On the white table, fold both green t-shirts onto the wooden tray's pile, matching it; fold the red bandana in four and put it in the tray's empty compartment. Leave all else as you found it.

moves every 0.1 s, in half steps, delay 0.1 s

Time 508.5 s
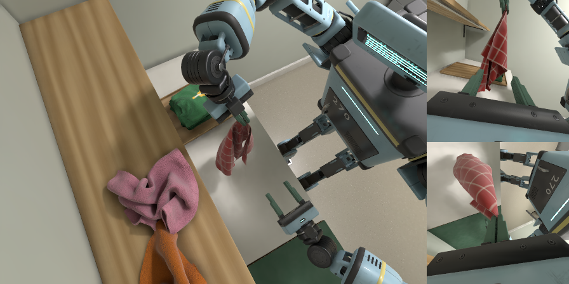C570 R526648319550585484575467557002e537605394 L554689279446500584584500554061e646656201

hold
hold
hold
R500500500500494500500 L496500503500502500516
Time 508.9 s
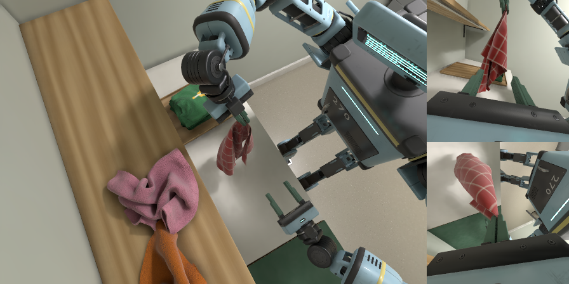C570 R526648319550585484575467557002e537605394 L554689279446500584584500554061e646656201

R500500500500488500500 L493498506500506500500
R501502498500484500500 L488496507500508500500
R500500500500480500500 L486496511500510500500
R500500500500478500500 L486496511500510500500
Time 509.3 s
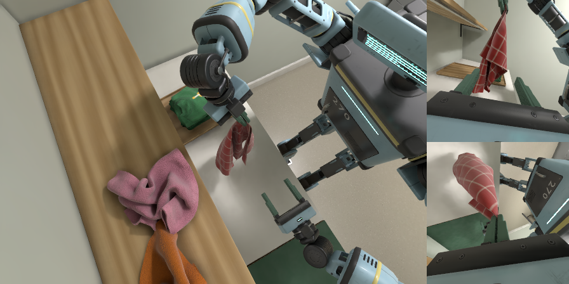C570 R526648319551585489569467564002e537606392 L552688281449500586586500551077e643655201

R500500500500478500500 L486494511500510500500
R500502500500476500500 L486494511500510500500
R500500500500476500500 L486496511498510499500
R500500500502478501500 L486496511500510500500
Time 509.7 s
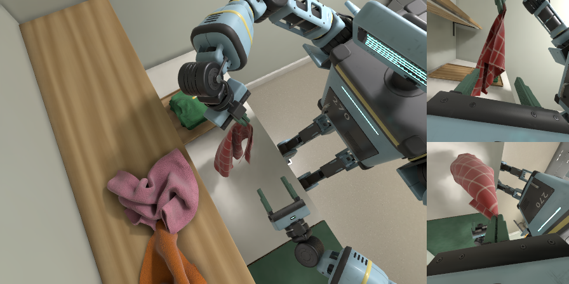C570 R526648319552585498557467575002e536608387 L549687283456500590590500544077e636654203

R500500500502478501500 L484494510500510500500
R500500500500478500500 L486496511500510500500
R500500500500478500500 L486496511500510500500
R500500500499478502500 L486496511500508500500e467484513
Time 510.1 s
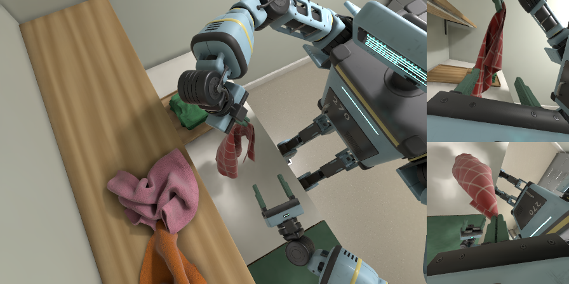C570 R526648319552585507544467583002e536609382 L546686285463500593593500537077e630652205

R500500500500478500500 L486494511500508500500e466480515
R500500500500482500500 L489496508500508500500
R500502500500488500500 L491498505500506500500
R500500500500494500500
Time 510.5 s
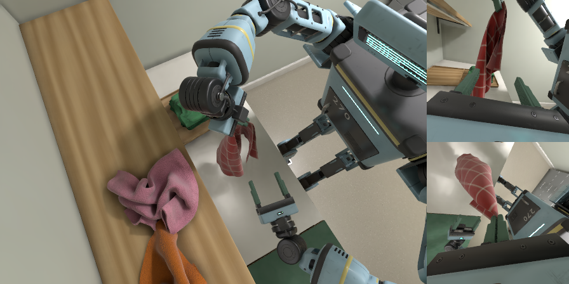C570 R526648319550585514532467589002e537610378 L544685287469500595595499531077e623649208

R500500500
hold
hold
hold
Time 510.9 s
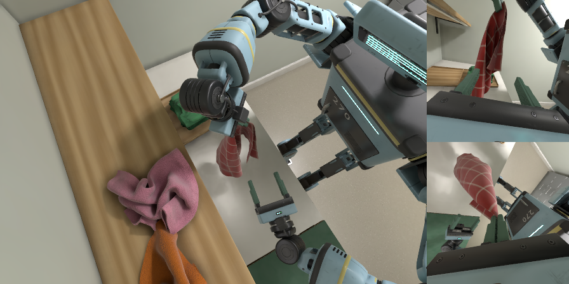C570 R526648319550585515530467589002e537610377 L543685287469500595595500531077e622649208

hold
hold
hold
hold
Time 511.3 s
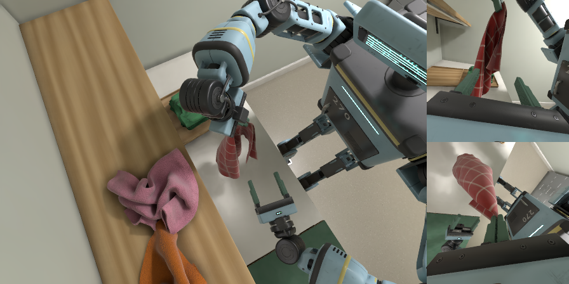C570 R526648319550585515530467589002e537610377 L543685287469500595595500531077e622649208

hold
hold
hold
L494500513
L489500528
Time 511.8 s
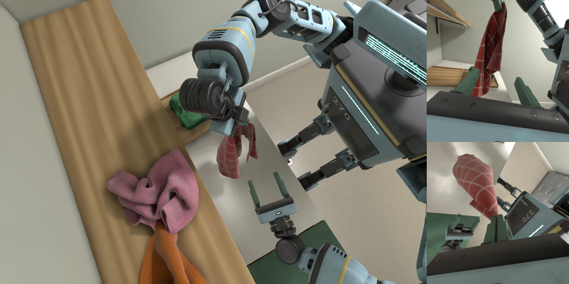C570 R526648319550585515530467589002e537610377 L543685287469500595595500531077e622649208

L483502541
L481502546
L478500552
L479500550
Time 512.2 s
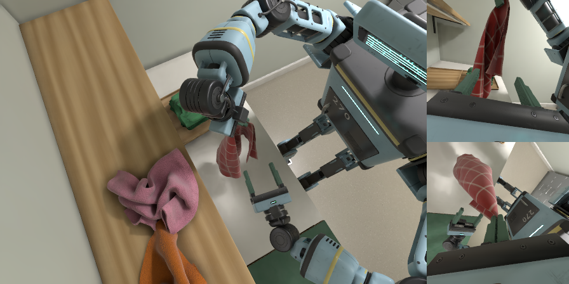C570 R526648319550585515530467589002e537610377 L539685296470500595595500530077e617650211

L484502539
L488500525
L494500513
hold
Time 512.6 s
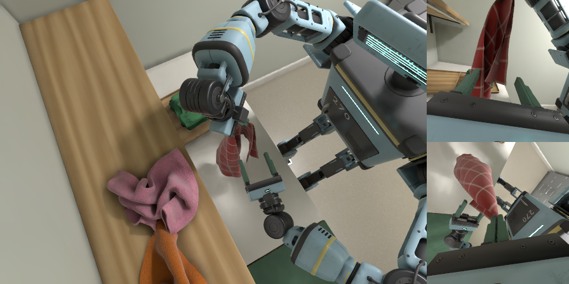C570 R526648319550585515530467589002e537610377 L536685304470500595595500530077e612652214

hold
hold
hold
hold
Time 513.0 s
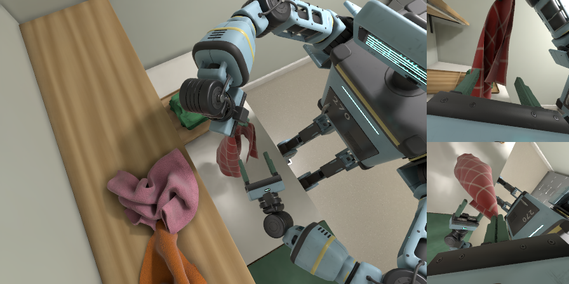C570 R526648319550585515530467589002e537610377 L536686304469500595595500531077e611652214

hold
hold
L500500500500500500491
hold
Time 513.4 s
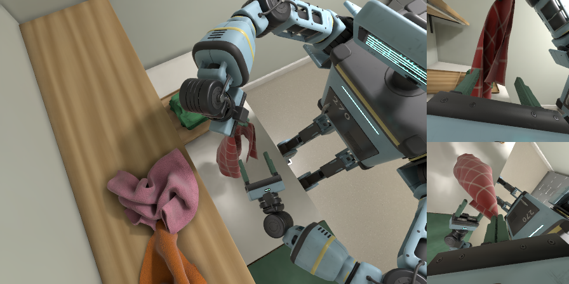C570 R526648319550585515530467589002e537610377 L536686304469500595595500531077e611652214

hold
hold
hold
hold
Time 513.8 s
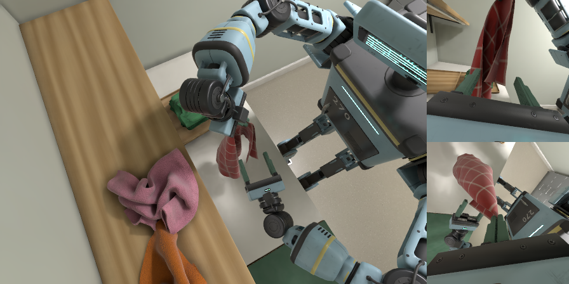C570 R526648319550585515531467589002e537610377 L536686304469500595595500531068e611652214

L500500500500500500491
hold
L500500500500500500491
hold
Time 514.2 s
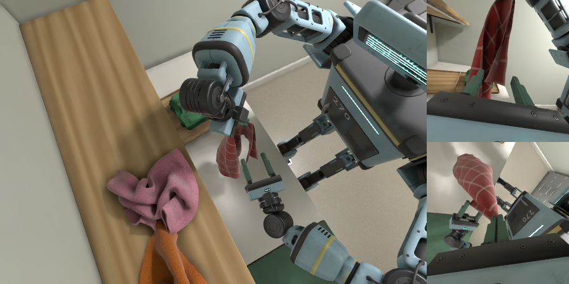C570 R526648319550585515531467589002e537610377 L536686304469500595595500531052e611652214

L500500500500500500491
hold
L500500500500500500491
hold
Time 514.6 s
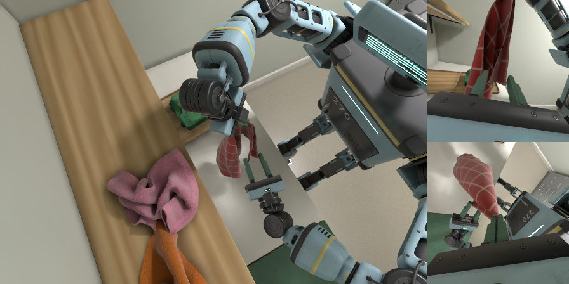C570 R526648319550585515531467589002e537610377 L536686304469500595595500531034e611652214

L500500500500500500491
hold
L500500500500500500491
hold
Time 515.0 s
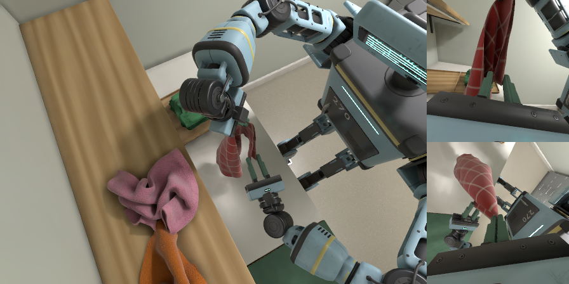C570 R526648319550585515530467589002e537610377 L536686304469500595595500531016e611652214

L500500500500500500494
hold
L500500500500500500497
hold
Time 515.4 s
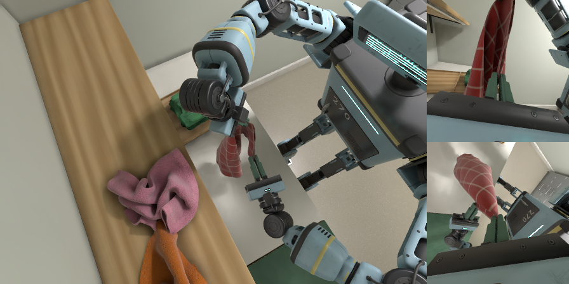C570 R526648319550585515530467589002e537610377 L536686304469500595595500531002e611652214

hold
hold
L500500500500500500497
hold
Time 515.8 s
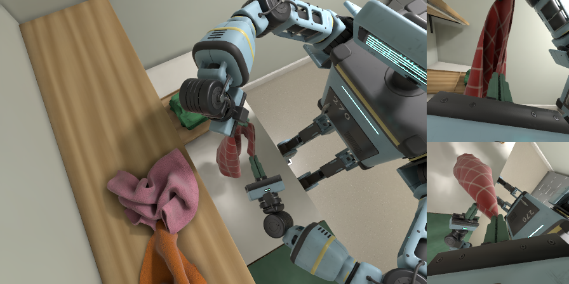C570 R526648319550585515530467589002e537610377 L536686304469500595595500531002e611652214

hold
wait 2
R500502500494502504500 L505498494494496504500
R501502498488506507500 L509494486487494505500
R504502497482510509500 L513490482482492505500e525460485
